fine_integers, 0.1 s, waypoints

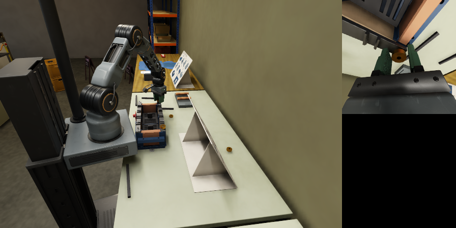R 410 322 140, 1 0 -100, -46 89 0, 37. Base. Camera 97 -736 682, 31 80 -51, 94 -35 2
40986,32221,13961,-7466,30465,-16,3726,0,0,0

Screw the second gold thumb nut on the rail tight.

41007,32189,14016,-7385,30485,-10,188,31,0,-7
